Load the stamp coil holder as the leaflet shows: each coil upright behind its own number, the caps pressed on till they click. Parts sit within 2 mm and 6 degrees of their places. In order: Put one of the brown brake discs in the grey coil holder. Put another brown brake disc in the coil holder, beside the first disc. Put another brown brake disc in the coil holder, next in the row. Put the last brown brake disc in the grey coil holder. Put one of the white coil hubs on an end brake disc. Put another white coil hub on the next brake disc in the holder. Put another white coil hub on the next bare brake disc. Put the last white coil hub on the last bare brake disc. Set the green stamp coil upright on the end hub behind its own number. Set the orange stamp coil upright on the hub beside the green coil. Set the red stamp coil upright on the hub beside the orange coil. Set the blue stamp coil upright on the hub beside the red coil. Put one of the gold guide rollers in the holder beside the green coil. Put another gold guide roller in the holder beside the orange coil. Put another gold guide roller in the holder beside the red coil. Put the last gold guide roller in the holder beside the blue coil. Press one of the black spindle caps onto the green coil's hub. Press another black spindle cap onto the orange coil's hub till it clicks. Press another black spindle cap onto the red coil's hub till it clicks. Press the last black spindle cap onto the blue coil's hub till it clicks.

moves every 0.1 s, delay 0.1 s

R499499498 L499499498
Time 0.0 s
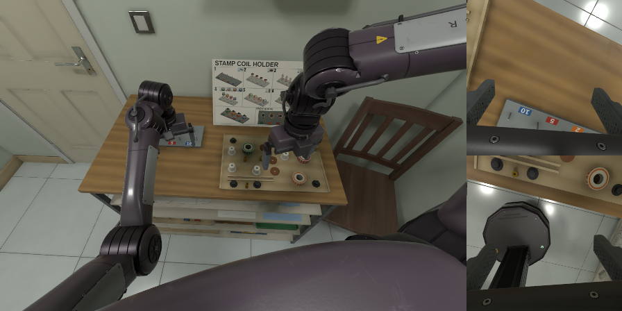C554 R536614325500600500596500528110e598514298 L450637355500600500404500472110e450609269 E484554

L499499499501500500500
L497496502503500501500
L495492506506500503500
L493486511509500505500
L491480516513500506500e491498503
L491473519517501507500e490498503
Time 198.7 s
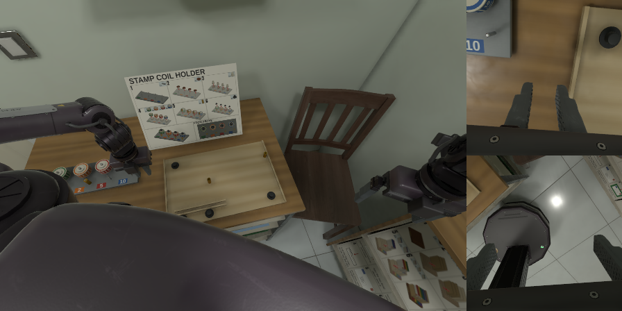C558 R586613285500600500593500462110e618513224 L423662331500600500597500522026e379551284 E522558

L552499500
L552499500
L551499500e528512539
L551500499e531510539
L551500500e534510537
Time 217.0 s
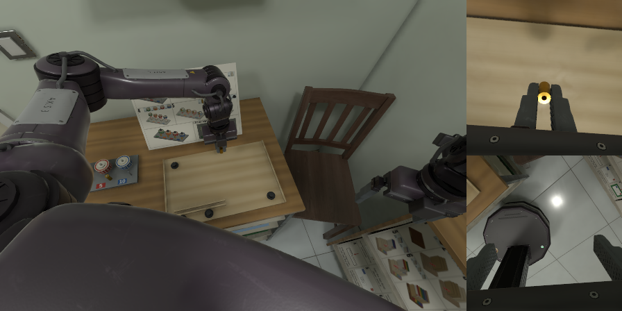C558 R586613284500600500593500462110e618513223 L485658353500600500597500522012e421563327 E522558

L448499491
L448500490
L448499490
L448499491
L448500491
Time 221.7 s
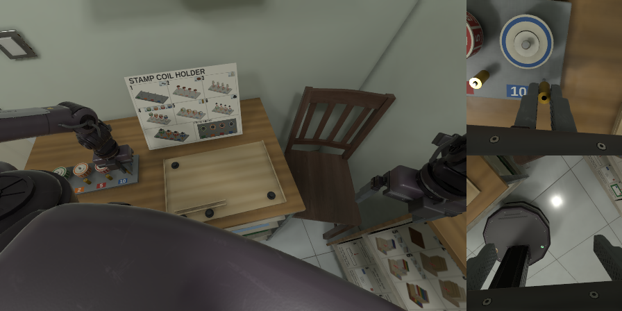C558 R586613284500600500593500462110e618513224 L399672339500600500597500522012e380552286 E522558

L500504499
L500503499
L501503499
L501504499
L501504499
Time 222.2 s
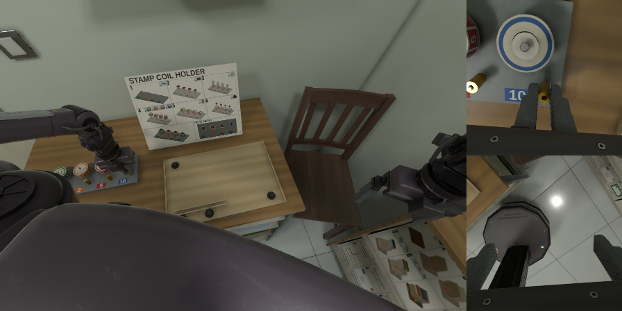C558 R586613284500600500593500462110e618513224 L399674339500600500597500522012e381553287 E522558

L501504499500500500513
L500503499
hold
hold
hold
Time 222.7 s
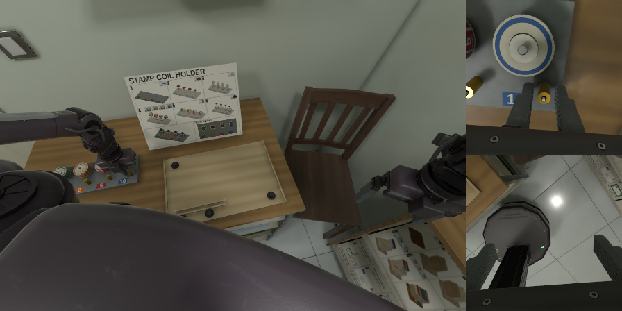C558 R586613284500600500593500462110e618513224 L399676339500600500597500522025e381554289 E522558

hold
hold
L501497498
L501488498
L501479499500500500504
L502475500
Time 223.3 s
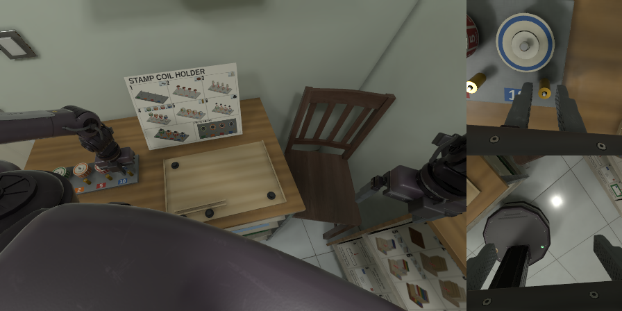C558 R586613284500600500593500462110e618513224 L399673338500600500597500523025e381553287 E522558

L505476500
L516480503
L528486507
L538492511
L545496512
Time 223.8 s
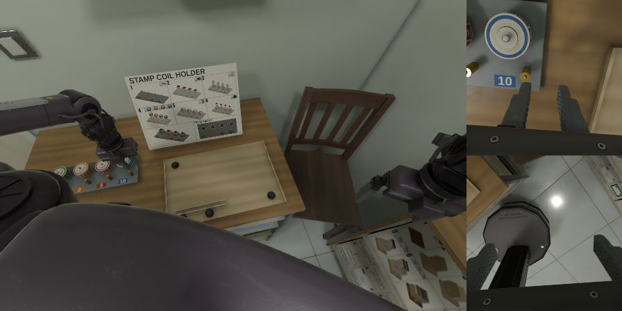C558 R586613285500600500593500462110e618513224 L407663341500600500597500523029e380551285 E522558

L547498512
L547499511e517508531
L545503511e519506532
L541507510
L530513507
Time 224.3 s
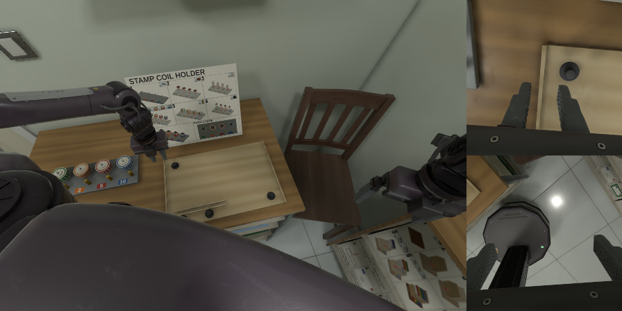C558 R586613284500600500593500462110e618513224 L432664348500600500597500522029e387556300 E522558

L519517504
L509516501
L503512500
L499506498
hold
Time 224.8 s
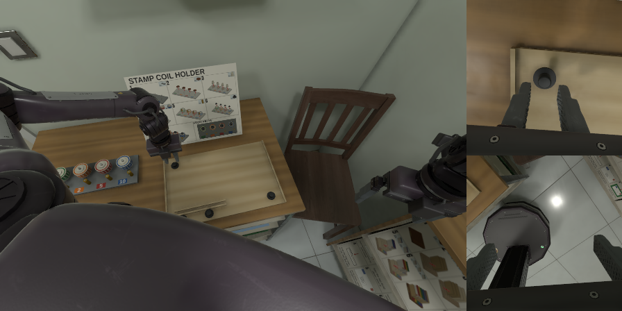C558 R586613284500600500593500462110e618513224 L439672350500600499597500523029e394560308 E522558

L500499499
hold
hold
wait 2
L501508498
L501516498
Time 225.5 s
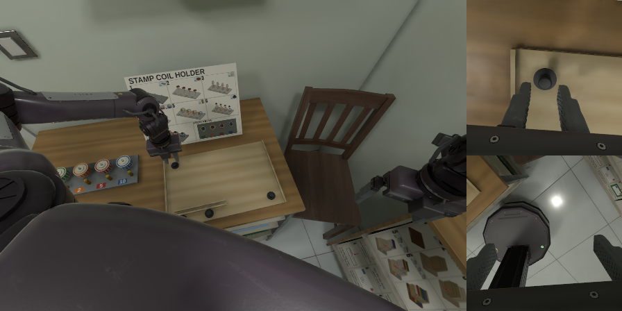C558 R586613284500600500593500462110e618513224 L439672350500600500597500522029e394560308 E522558

L501518499
L501515500
L501509499
hold
hold
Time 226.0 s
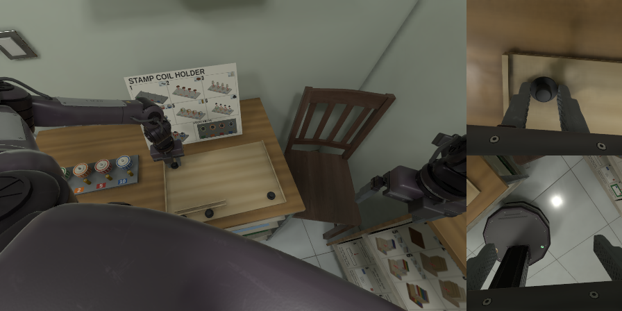C558 R586613284500600500593500462110e618513224 L440680350500600499597500523029e397564310 E522558

L500499498501500500470
hold
hold
hold
hold
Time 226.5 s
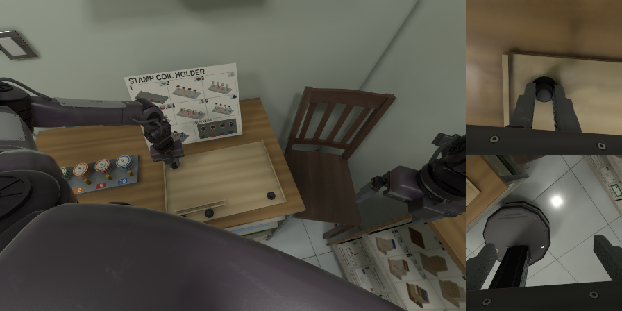C558 R586613284500600500593500462110e618513224 L440680350500600500597500522017e397564310 E522558

hold
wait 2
L500488499
L499475499
L492465499
L484462497
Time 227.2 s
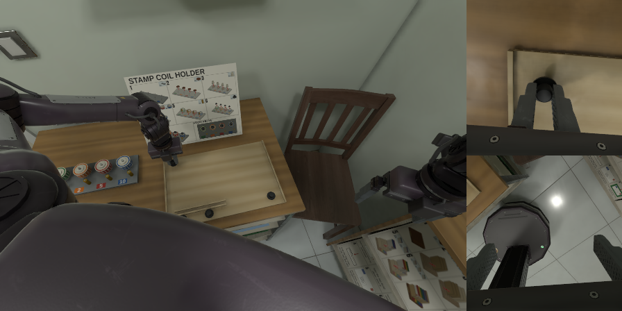C558 R586613284500600500593500462110e618513224 L439673350500600500597500522017e395561308 E522558

L472467495
L461477493499500500500
L453488493
L450496493
L449499493
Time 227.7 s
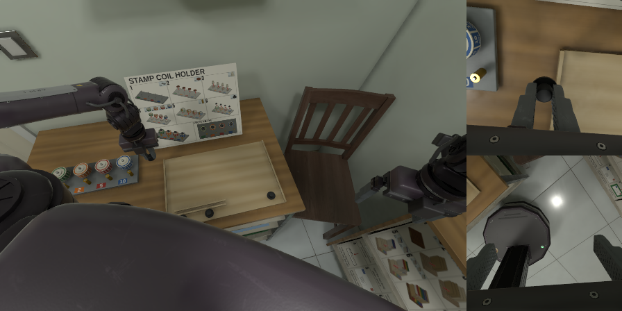C558 R586613284500600500593500462110e618513224 L420661347500600500597500523017e384555295 E522558

L450499493
L450499492
L450499492
L450499493
Re500501502 L450499493e496500488
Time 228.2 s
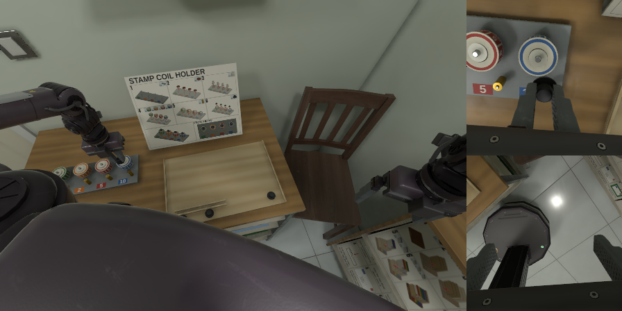C558 R586613284500600500593500463110e618513224 L392661344500600500597500522017e379551283 E522558

L449499492
L450499492
L450499492
L450498493
L450499492
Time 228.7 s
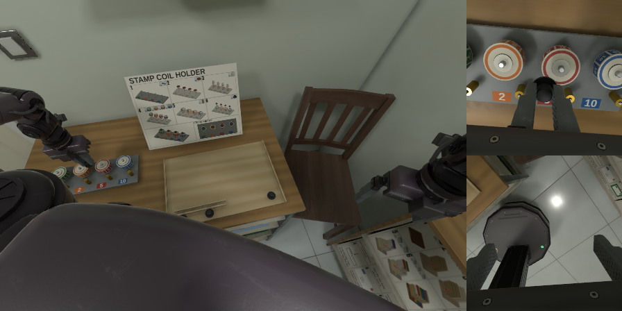C558 R586613284500600500593500462110e619513224 L364660340500600500597500523017e378550279 E522558

L451499492
L452500493
L454503493
L463507494
L474510496
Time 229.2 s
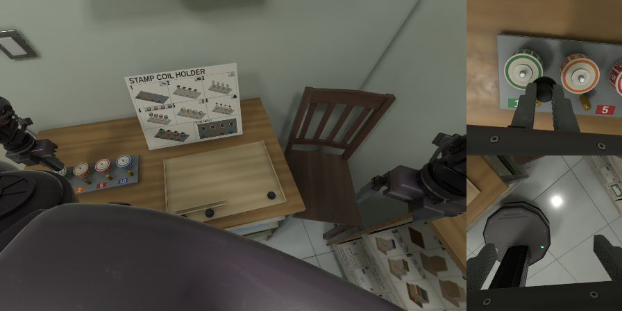C558 R586613285500600500593500462110e619513224 L337662337501600499597500523017e380553286 E522558

L487511497
L496510498
L500506498
hold
hold
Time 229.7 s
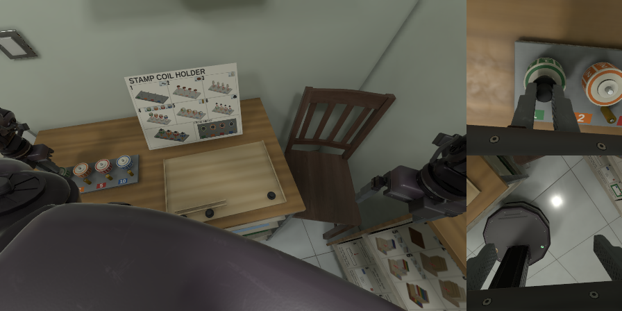C558 R586613284500600500593500462110e619513224 L332667336500600500597500522017e383557292 E522558

hold
L501499499
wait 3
L501500499
L501502499
L501503498
L501502498
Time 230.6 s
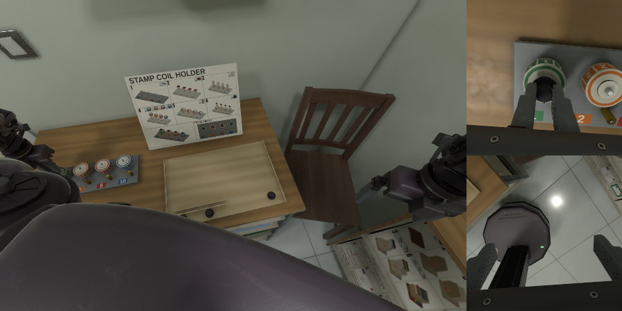C558 R586613284500600500593500462110e619513224 L332668336500600500597500523017e383558292 E522558

L501502498
L501502499
L501503499
L500504498
L500505498
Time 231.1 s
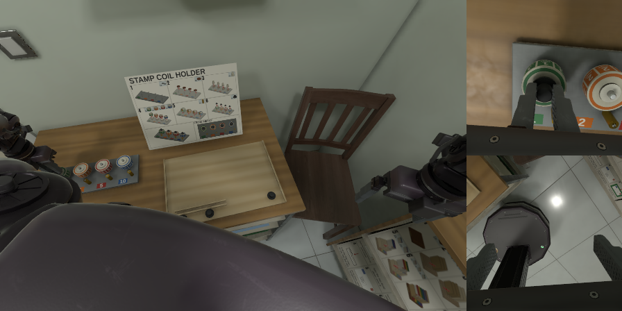C558 R586613284500600500593500462110e619513224 L332670336500600500597500523017e384559293 E522558

L501507498
hold
hold
L501504498
L501502498
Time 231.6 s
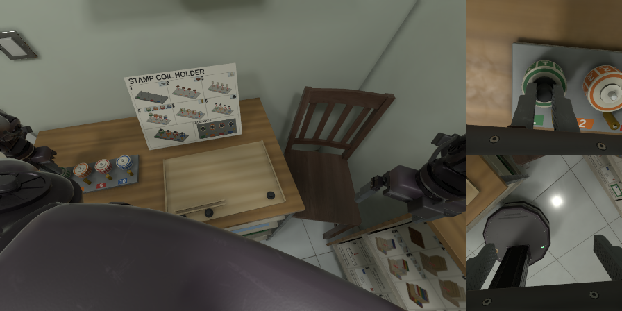C558 R586613285500600500593500462110e618513225 L331670337500600500597500523017e383560294 E522558

L501499498
L501497498
hold
hold
L501496498
